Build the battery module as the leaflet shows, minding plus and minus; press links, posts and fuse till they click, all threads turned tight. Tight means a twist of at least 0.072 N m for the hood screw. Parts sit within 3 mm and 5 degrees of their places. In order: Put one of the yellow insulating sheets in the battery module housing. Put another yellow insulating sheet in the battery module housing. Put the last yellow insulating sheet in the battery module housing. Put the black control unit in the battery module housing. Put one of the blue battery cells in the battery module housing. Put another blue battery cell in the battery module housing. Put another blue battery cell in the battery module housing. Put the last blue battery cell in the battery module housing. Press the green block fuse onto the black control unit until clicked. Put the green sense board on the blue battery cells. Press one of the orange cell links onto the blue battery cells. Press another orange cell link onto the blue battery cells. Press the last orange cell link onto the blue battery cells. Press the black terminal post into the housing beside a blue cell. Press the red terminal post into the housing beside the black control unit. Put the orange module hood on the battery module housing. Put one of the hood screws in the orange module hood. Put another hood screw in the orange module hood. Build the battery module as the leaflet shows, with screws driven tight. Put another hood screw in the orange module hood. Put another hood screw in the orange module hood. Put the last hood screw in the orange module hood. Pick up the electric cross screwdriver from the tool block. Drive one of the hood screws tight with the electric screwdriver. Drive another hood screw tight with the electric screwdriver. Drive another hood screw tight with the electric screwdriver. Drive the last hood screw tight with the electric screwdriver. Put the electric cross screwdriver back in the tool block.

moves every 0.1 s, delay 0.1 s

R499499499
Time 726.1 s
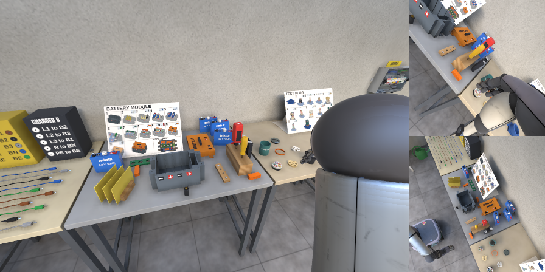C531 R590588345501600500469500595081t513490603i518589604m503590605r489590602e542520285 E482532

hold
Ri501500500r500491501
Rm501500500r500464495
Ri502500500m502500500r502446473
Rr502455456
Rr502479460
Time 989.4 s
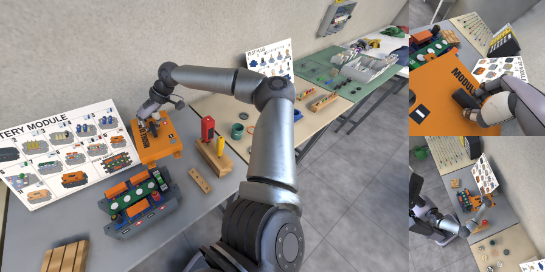C548 R457602353500600500408500460010t513526605i520548606m505549605r491537547e543554327 E452549

B492552462
B493543469
B495531476
B496519485
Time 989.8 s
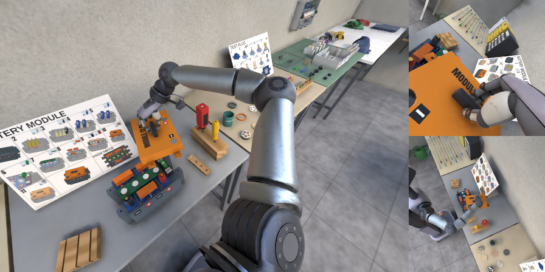C548 R458602354500600501408501460010t513526605i520548606m505549605r491537547e543554332 E452549

hold
hold
hold
hold
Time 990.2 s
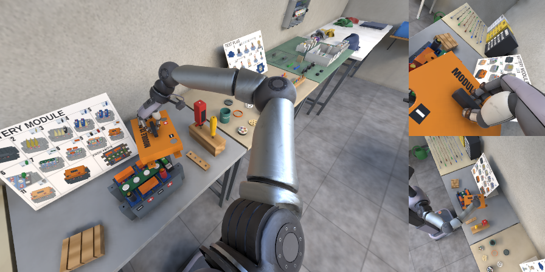C548 R458602354500600501408501460010t513526605i520548606m505549605r491537547e543554332 E452549

hold
hold
hold
hold
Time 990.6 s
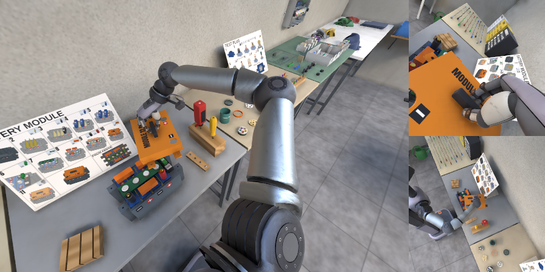C548 R457602353500600501408500460010t513526605i520548606m505549605r491537547e543554331 E452549

R499499493500507500500
R496500485500516500500
R494500475500527499500
R493500468500535499500
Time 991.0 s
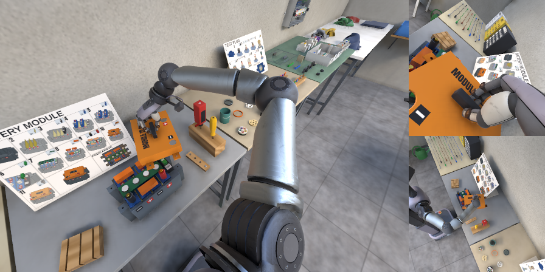C548 R457602352500600500406501466010t513526605i520548606m505549605r491537547e545553330 E452549

R491501464500540500500
R490501461500543500500e505474488
R490501461500544501500e494465486
R490501461500544500500e485467489
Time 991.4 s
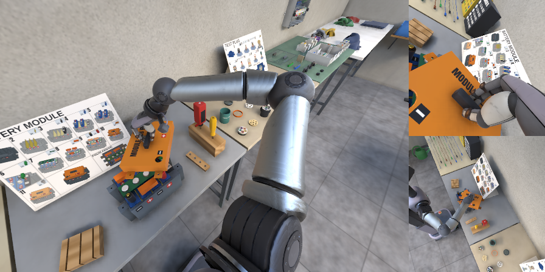C548 R454603341502600501400502509010t513526605i520548606m505549605r491537547e549548327 E452549

R491501463500544501500e475468490
R491502464500543501500e465469491
R492508472500535501500
R494515480500524501500
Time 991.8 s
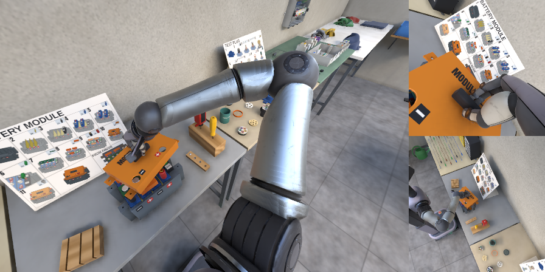C548 R451604329502600500417501556010t513526605i520548606m505549605r491537547e542536323 E452549

R497515489500513501500
R499509495
hold
hold
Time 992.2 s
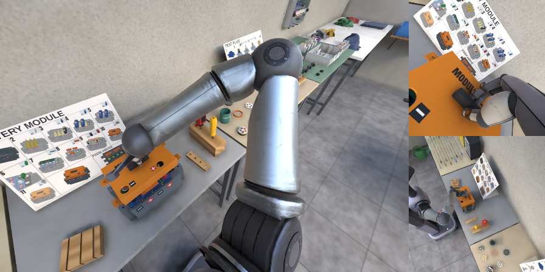C548 R450609324501600500430500572010t514526605i520548606m505549605r491537547e533532322 E452549

hold
hold
R499507499501501500500
R500515500501501501500
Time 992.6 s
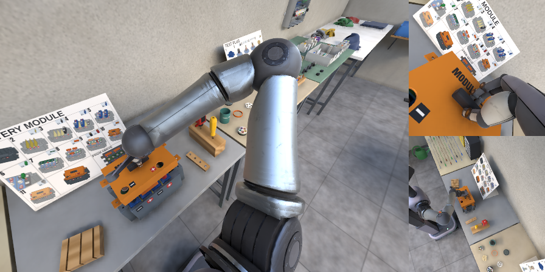C548 R450609324500600500431500572010t514526605i520548606m505549605r491537547e533532322 E452549

R500521500502501501500
R500521500502501502500
R500514499
hold
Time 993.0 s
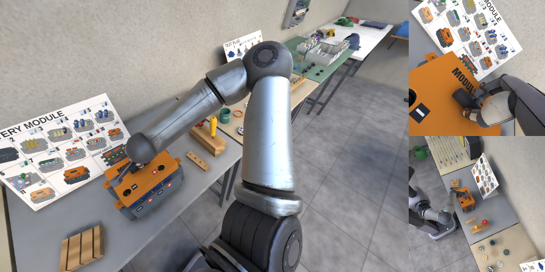C548 R450615324499600502432498573010t514526605i520548606m505549605r491537547e530534324 E452549

hold
hold
hold
hold
hold
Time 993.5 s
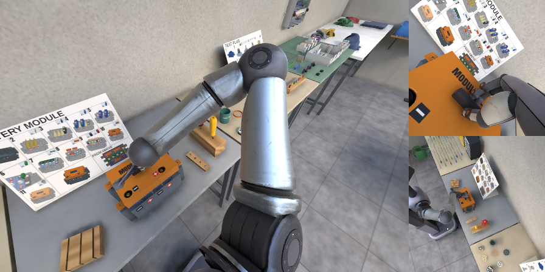C548 R450617324498600503432497573010t514526605i520548606m505549605r491537547e529535324 E452549

R499500498
R499502498
R500504498
R500505499
R500506499
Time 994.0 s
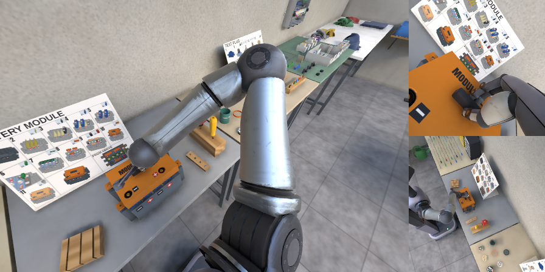C548 R449618324498600502432497573010t514526605i520548606m505549605r491537547e528535325 E452549

R500506499
R500506499
R500506499
R500506498
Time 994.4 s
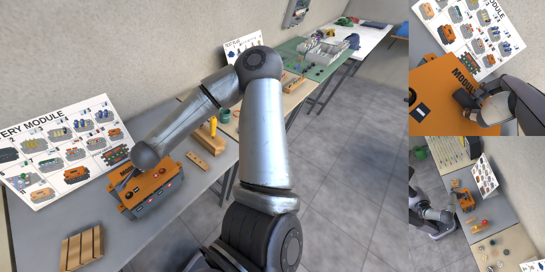C548 R450620324498600503432497573010t514526605i520548606m505549605r491537547e527536325 E452549

R500505499
R500503499
hold
hold
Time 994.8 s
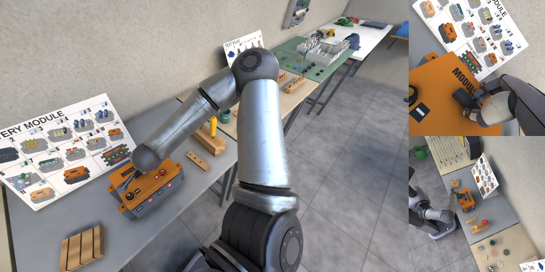C548 R450622324498600503432497573010t514526605i520548606m505549605r491537547e526537326 E452549

hold
R500499498t501508498i499494498m500498499
Rt500503499i500498499m500499499
Rt500499500i500501500m500501500
Rt500498500i500502500m500502500
Rt500497500i499503500m500503500
Rt500496500i500504500m500504500
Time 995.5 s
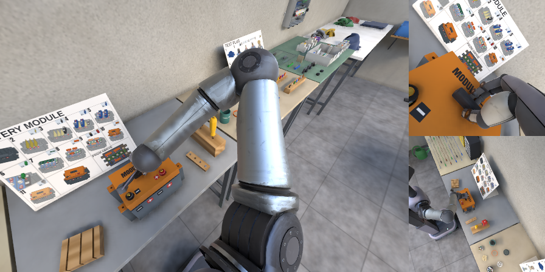C548 R450623324498600503432497573014t514525605i521551606m506551605r491537547e526537326 E452549

Rt500496500i499508500m500506500r500499504
Ri500506500r500497505
Rt499499500r500498505
Rr500499505
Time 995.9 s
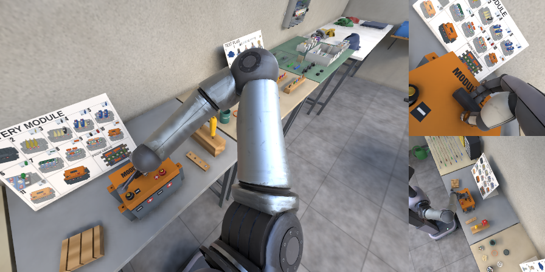C548 R450623324498600503432497573024t513521605i520557606m506557605r492535551e526537326 E452549

hold
hold
R500491499
R500483499
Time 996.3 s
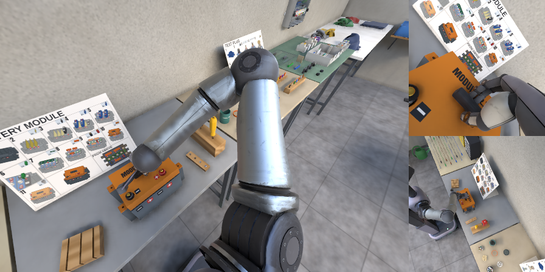C548 R450622324498600502432497573024t513521605i520558606m506557605r492534555e526537326 E452549

R500483499
hold
R499496499
hold
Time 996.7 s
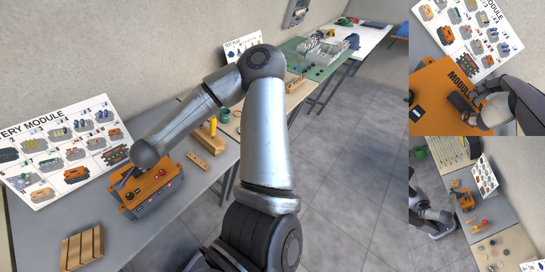C548 R450618324498600503432497573024t513521605i520558606m506557605r492534555e528535325 E452549

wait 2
Rt500499500i500501500
Rt500493501i499509501m499493495
Rt500482501i496520501m499484482
Rt500474500i496527499m499480467
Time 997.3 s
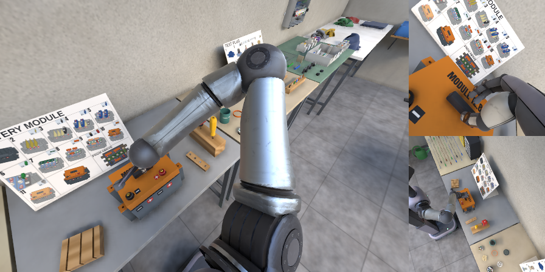C548 R450618324498600503432497573026t513519605i520560606m505556604r492534555e528535325 E452549

Rt500475498i495522497m500487465
Ri496513496
Ri496505498m501499491
Rm500500496
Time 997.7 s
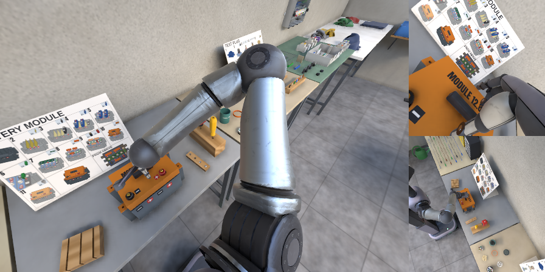C548 R450618324498600503432497573058t512492604i515587605m505537567r492534555e528535325 E452549

hold
hold
R504489502t500501500i500499500
R508479506t500504501i500496501
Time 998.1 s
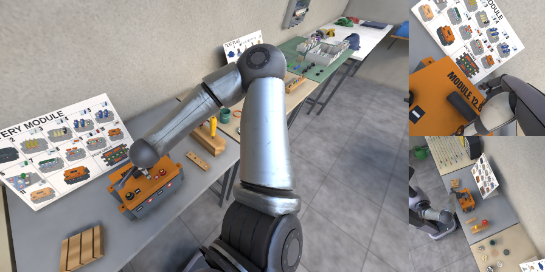C548 R450618324498600502432497573061t512490603i513589604m505537563r492534555e528535325 E452549

R515480511t500508502m500500499
R520489515t500506501i500494501
R523499518t500507502i500493502e535516502
R523505519t500502500i500496500
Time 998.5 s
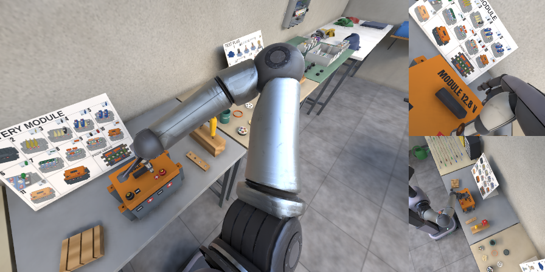C548 R454613327498600502432497573053t513496605i513585605m505537562r492534555e537535324 E452549

R523507519t500503496i500496495
R523508519t500501497
R524508519499500499500t500503494i500497493
R524508519t500503494i500496494e536535500
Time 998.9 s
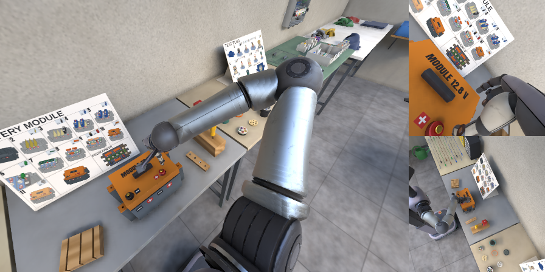C548 R462614334498600502432497573044t513500603i513577602m505537562r492534555e548541324 E452549

R524508519t500504493i500495494e538547500
R523508519500499500500t500505493i500495494e539565499
R522507518t500505494i500496495e535590496
R520508517t500505495i500496497e526604490
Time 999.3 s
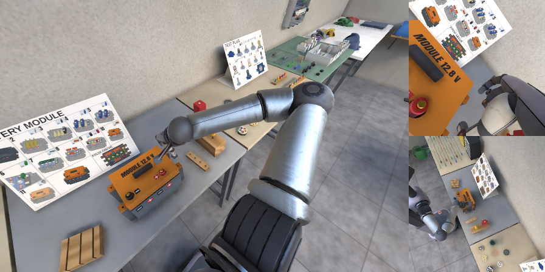C548 R469617340499600501432498573038t513504597i513572595m505537562r492534555e561556324 E452549

R520510516t500504497i500496499
R522513517500500499500t500505498i500496499e514570479
R524515519i500495500e512542479
R525518520t501506500i501495500e515521480
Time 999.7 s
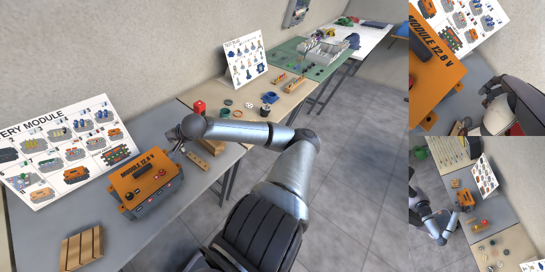C548 R477621347499600501431498573029t513511591i513567592m505537562r492534555e568587319 E452549

R525523520500500499500i501495500e513516481
R524530520t501505500i501495500
R522541518t501508500i501495500
R519553517i500495500
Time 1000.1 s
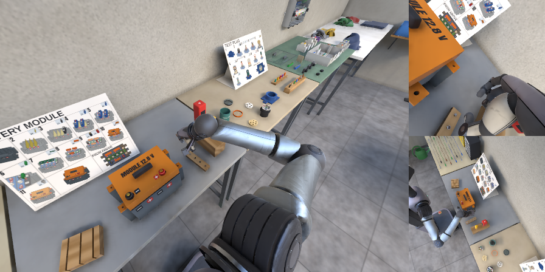C548 R486628354500600501431499573020t514516591i514561591m505537562r492534555e573594313 E452549

R514555512t499500500i500498500e505514487
R508550507500500500500t500496500e501512492
R503534502t500501500i500498500
Ri500498500
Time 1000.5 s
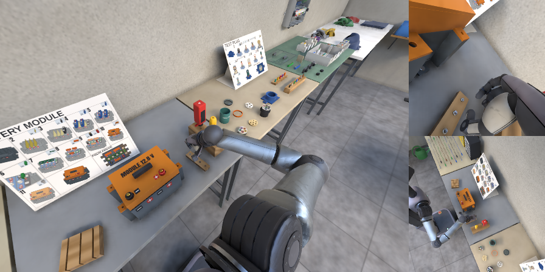C548 R492645358500600501431500573015t514520591i514557592m505537562r492534555e575599308 E452549

Rt500504500
Rt500501499i500498499
Rt500499500i500499500
Rt500500499i500499500
Rt500503499i500496499m500500499r500500499
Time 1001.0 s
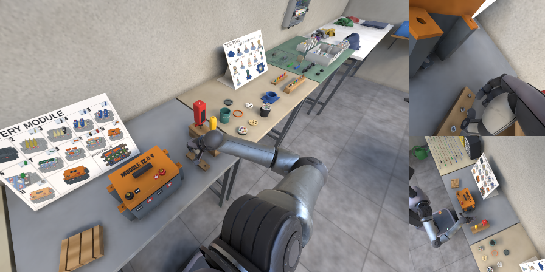C548 R492650358500600501431500573012t514522590i514555592m505537562r492534555e575600307 E452549

Rt500501500i500501500r500499500
R499499501t500501500i500501500m500500501r500500501
Rr500500501
hold
hold
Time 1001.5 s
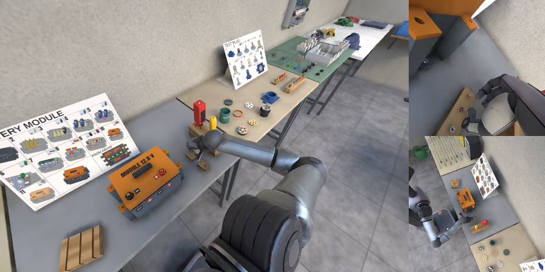C548 R492650359500600501431500573010t514523590i515555591m505536562r491534555e575600308 E452549

R500507499
R500515499499501500500
R500520498
R500519498
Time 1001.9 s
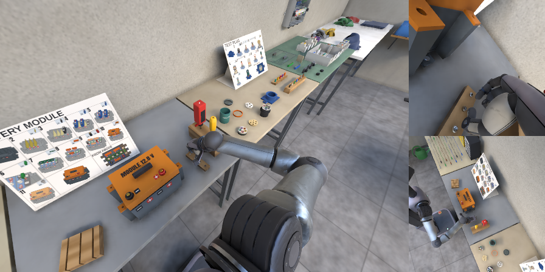C548 R492653359500600500431500573010t514524590i515555591m505536562r491534555e575600308 E452549

R500513498
hold
hold
hold
